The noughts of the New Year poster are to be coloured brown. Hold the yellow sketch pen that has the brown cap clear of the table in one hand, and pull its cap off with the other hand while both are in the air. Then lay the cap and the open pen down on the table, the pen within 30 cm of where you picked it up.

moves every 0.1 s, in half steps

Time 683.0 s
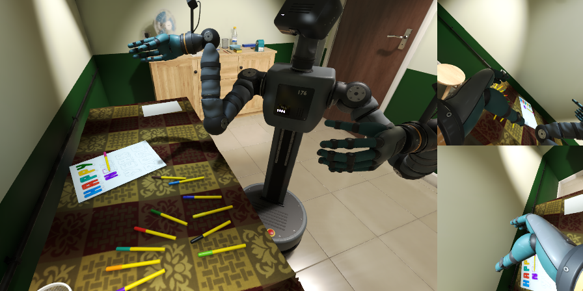C535 R435529419418512444445512582096t515488623i521606624m504606625r487607622l472604602e495582401 L553555340412511546547505588096t515512623i521394624m504394625r487393622l472396602e643600368

R501500503 L501500503
Rm500498500
Ri498500500m500481499r500489501l500498501
Ri496500500m500456485r500458494l502476507
Ri495500500m502445462r502437467l506446496
Rm502460457r503450448l507439468
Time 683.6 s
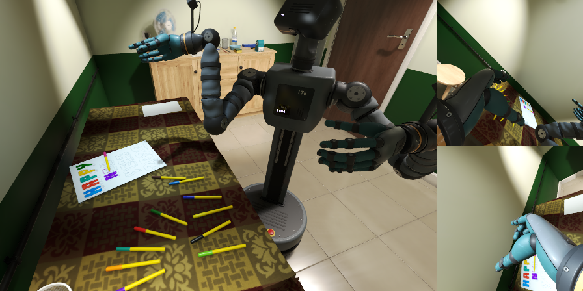C535 R436529419418512444445512582080t515488623i517606624m504560609r488561613l474576609e495582401 L554555340412511547547505588096t515512623i521394624m504394625r487393622l472396602e643600368

Ri498500500m502483470r502478457l505462455 L499498502
Rl501489465
Rm500499494l500500486
Rm500500495r500500498l501500496
Rr500500498l501500498 Lm500502500
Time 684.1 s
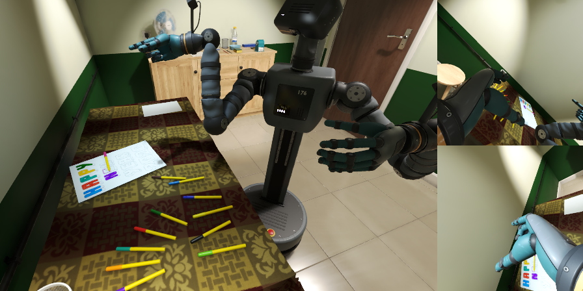C535 R436529419418512444445512582072t515488623i515605624m506543576r490539570l479538562e495582401 L553554340412511547547505588096t515512623i521394624m504394625r487393622l472396602e643600368

Rr500500498 Li498500500m500519499r500511501l500502501
Rr500500498 Li496500500m500544485r500542494l502524507
Rl500501499 Li495500500m502555462r502563467l506554496
L501500503m502540457r503550448l507561468
Rr500501499 Li498500500m502517470l505538455
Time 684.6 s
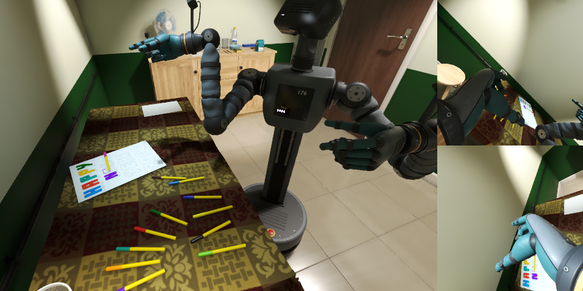C535 R436529419418512444445512582072t515488623i515606624m506544574r490539567l479538560e495582401 L553555340412511547547505588073t515512623i516395624m505453591r489457590l477451597e643600368

Rl500501499 Ll501511465
Lm500501494l500500486
Li500501500m500500495r500499495l500498494
R497506501502496501500t500506501i500495501 L499500504t500494501i500506501
R496516501506492502500t500511501i500489501 L494504504499500496500t500489501i500511501
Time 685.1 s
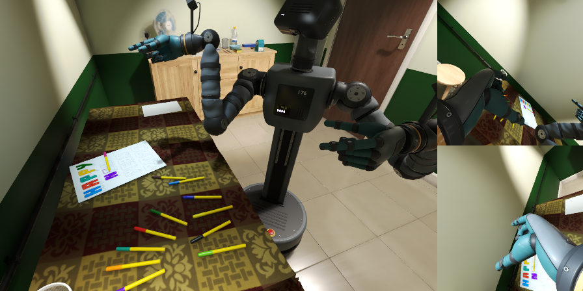C535 R435529419419512443444512582070t515489623i515604624m506544574r490540566l479539559e495583402 L553555340412511546547505588069t515511623i516397624m506457575r490460567l478461560e643600368

R492526497510486501500t500512501i500488501 L490508505501500492500t500488501i500514498r500500499
R489536496512480502500t500511499i500487495 L487508506499498491500t500490499i500514492
R487544494514476503500t500510494i500487487 L487510508499498491500t500490493i500514484
R486550493518472504500t500512485i500487483 L485510507499498489500t500487486i501511486
R486554491520470505500t501511484i501490488e496544524 L482512509500498487500t500489484i501510491
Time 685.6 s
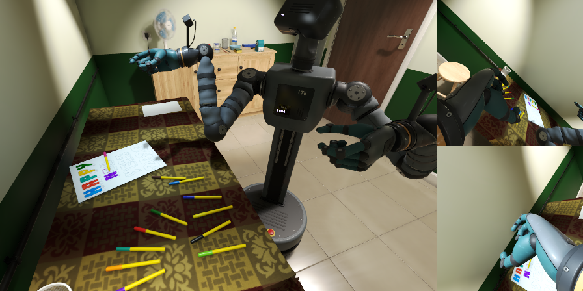C535 R432542416433519428426499568034t516512614i516578610m506544574r490540566l479539559e495591405 L549558341413520545546501589033t516488615i516423609m506456574r490460566l479461560e642598367

R486554491520470505500t500509488i501490495e484552541 L480516510499498485500t501490489i501510498
R484554490520470503500t501511495i501490499e473560559 L478518509499498485500t501489495i500506500
R484554492520470503500t501510499i501495500e477556560 L475518510500498483500t501490498i500505500
R488550492520470503500t501509500i500495500e489542545 L475518512500498481500t500495499i500501499
R493542489522470503500t500499499i501497499r500500499e491526531 L473518510500498481500t500498498i501507497m500500498r500500499l500500499
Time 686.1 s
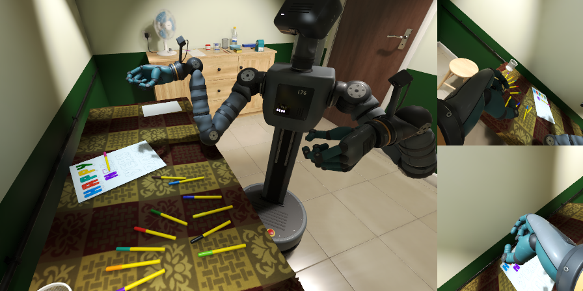C535 R429556413453531418412486545016t517525607i517568608m506544574r490540566l479539559e490605418 L543563343416532544545494589016t517475606i517431608m506457574r490460566l479461560e639594363

R500532487525474502500t500505497i502490496m500500497r500500497l500500498 L473520510500498483500t500504500i500503500m501500500r500501500l500501500
R508522488529478502500t500498500i500499500m501500500r500500499l500499500 L475520510500498483500t501498501i500502501m500500501r499500500
R512514489531480502500t500502500m500500501r500500501l500500501 L475520510500500483500t501497501m500500501r500500501
R514510490531480502500t501502500i500499501m500500501r500500501l501500501 L475520510498498480500
R515508488531480502500t501510497i502491496m500500497r500500498l501501498 L473520510498498480500t500496498i501505498r500500499l501499499
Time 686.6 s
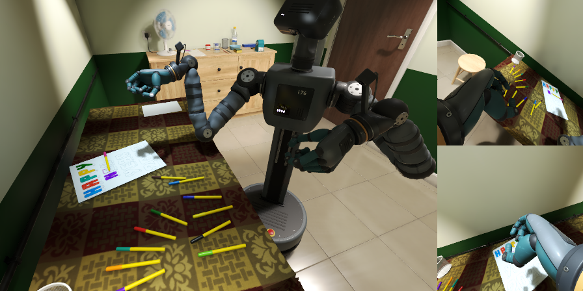C535 R432563409471555422405475517010t517528606i518563607m506543574r490540566l479539559e484605424 L535570346424548543541486590012t517473607i517434608m506457574r490460566l478461560e632590358

R515508488531480502500t500501500i500499500m500500501r500500501l501500500 L473520510500498483500t501490496i502511495m500500497r500500497l501499498
R515508488529480502500t500498501i499505501m500500501r500500501l500500501e469496546 L473520510500498483500t500499500i500499500m500499500r500500499l501500500
R517508489529480502500e456504591 L475520512500498481500m500500501r500500501l500500501
R517510489531480502500t500498501i499503501e453496604 L475520512500498481500
R515512488531480502500e463486589 L475520510500498481500
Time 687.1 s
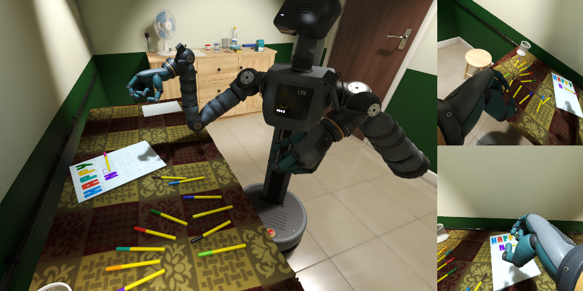C535 R436567406483576437405472491011t517528606i517566607m506543574r490540566l479539560e474604442 L527577348433561542537479590010t517471606i518435607m506457574r490460566l479461560e622586355

R517510487529480502500e470474568 L473520510500498483500
R518510485529480502500e475468555 L473520510500498483500
R517510487529480502500e477466541 L475522510500498481500
R517510487529480502500e481464531 L475520510498498480500
R518510485531480502500e481458531 L475520510498498482500
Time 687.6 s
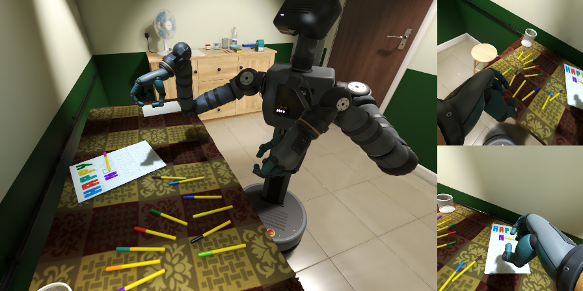C535 R440571403492591460409477465011t517528606i517566608m506543574r490540566l479539560e467595456 L520583351444572540531473591010t518471606i518434608m506457574r490460566l479461560e611582353

R518510485531480502500e481452536 L475520510500498483500
R517510487529480502500e483446537 L473522510500498483500
R517510487529480502500e485442531 L473520510500498483500
R518512485529480502500e488444517 L475520510500498481500
R518512485529480502500e490454503 L475520510500498481500
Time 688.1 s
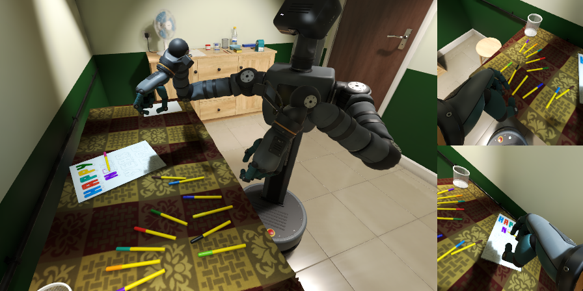C535 R444575400495599488418489444011t517528606i517566608m506543574r490540566l479539560e463580465 L513590353457581540524468592010t518471606i518434608m506457574r490460566l479461560e599577353

R517518482527480501500e494472487 L473522510500498483500
R515528480525476502500e497486484 L473522510500498483500e459472507
R509548474518470502500e501494504 L475520510500498483500e459468507
R501570466507468498500e504506525 L478518509500498483500e461474510
R496586463499466497500 L480518510499498485500e463476515
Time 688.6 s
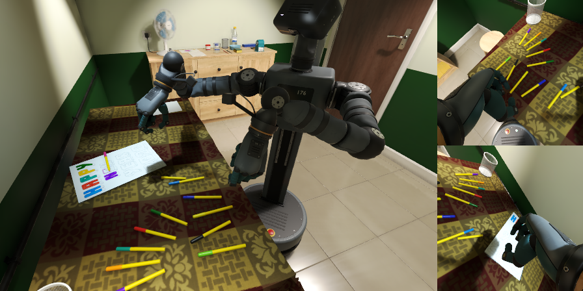C535 R446589392496600503436500423011t517528606i517566608m506543574r490540566l479539560e462576465 L506596355471587539517464592010t518471606i518434608m506457574r490460566l479461560e588571356

R492592461495464496500e508528526 L480516508498498487500e466476514
R492592461493464495500e508536513 L483514507499498489500e468482514
R492590463492466497500 L485512506499500489500
R494580468492472497500 L489510507499500491500
R496570475494478498500 L492510506501498492500
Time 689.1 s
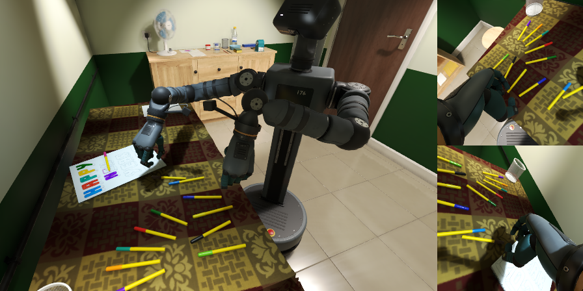C535 R444613383500600498462498408011t517528606i517566608m506543574r490540566l479539560e464584469 L501600357480590538512463592010t518471606i518434608m506457574r490460566l479461560e580566359

R499554485496486501500 L494506504500498494500e479486512
R500540494 L494504504499500496500e489480509
R502524501
L501500503
L502500501
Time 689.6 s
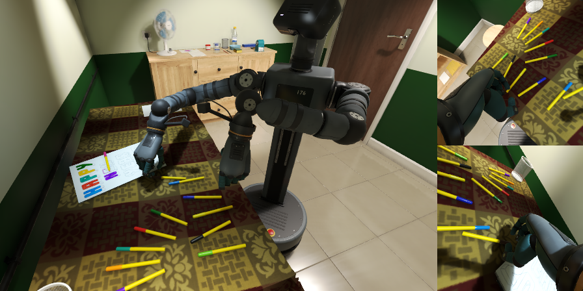C535 R443621381499600496466497406011t517528606i517566608m506543574r490540566l479539560e465587470 L500601357482591538510463592010t518471606i518434608m506457574r490460566l479461560e577563361

L502500501
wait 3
R505496504 L506498502
hold
R504498501
hold
hold
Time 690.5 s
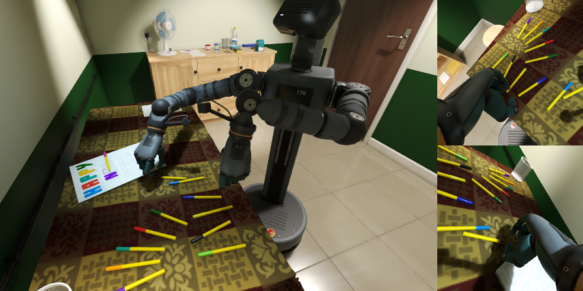C535 R443621381499600497466497406011t517528606i517566608m506543574r490540566l479539560e465587470 L500601357482591538510463592010t518471606i518434608m506457574r490460566l479461560e578563361

Rt500501500
R504504501
R504508501
R506510502
R506510502
R504510501
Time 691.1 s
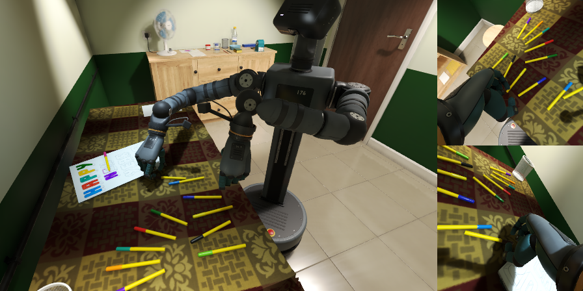C535 R444623381500600496466496406010t517529606i517566608m506543574r490540566l479539560e465588470 L500601357482591538510463592010t518471606i518434608m506457574r490460566l479461560e578563361

R503510503501500498500
R503510503
R504508501
R504510501
R504510501
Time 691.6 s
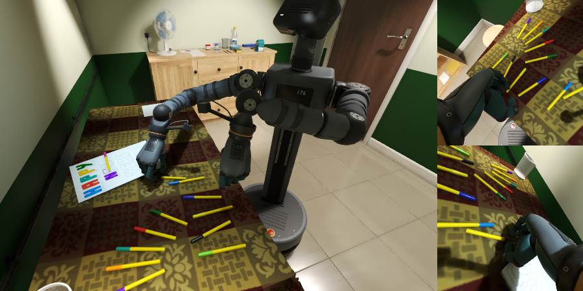C535 R444626381500600497466497406010t517529606i517566608m506543574r490540566l479539560e466588471 L500601357482591538510463592010t518471606i518434608m506457574r490460566l479461560e578563361

R502508501
R502508501
R502508501
R504508501
R504508501
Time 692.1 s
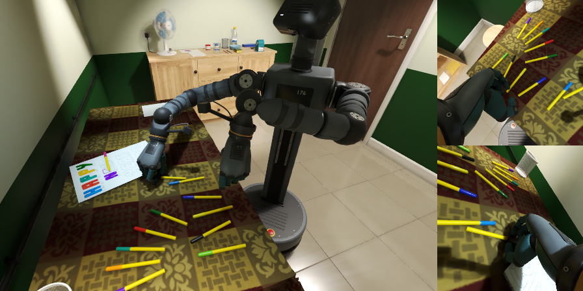C535 R444629381500600497466497406010t517529606i517566608m506543574r490540566l479539560e466589471 L500601357482591538510463592010t518471606i518434608m506457574r490460566l479461560e578563361

R502506501
R502510501
R502498501
R503498503t500499501
Rt500499501
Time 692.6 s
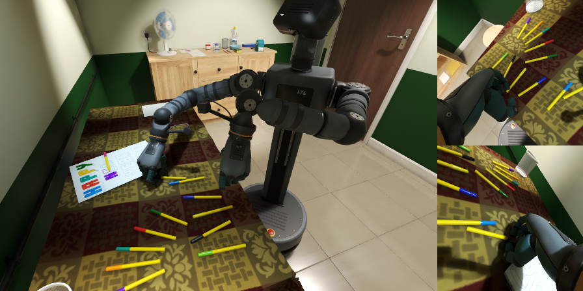C535 R444629381501600497466497406010t517529606i517565608m506543574r490540566l479539560e466589471 L500601357482591538510463592010t518471606i518434608m506457574r490460566l479461560e578563361

hold
hold
hold
Rt500504500i500495500
hold
Rt500504500i500495500
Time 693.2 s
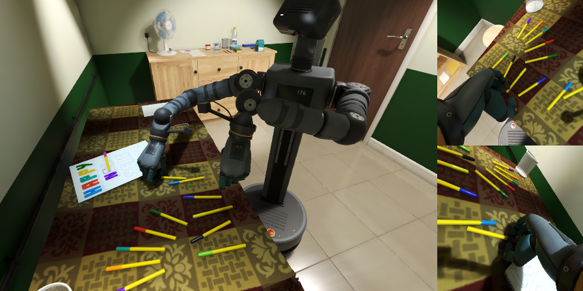C535 R444629381500600497466497406006t517531606i518562608m506543574r490540566l479539560e466589471 L500601357482591538510463592010t518471606i518434608m506457574r490460566l479461560e578563361

Ri500495500
Rt500502500i500495500
Rt500502500i500495500
Rt500503500i500495500
Rt501500500i500499500
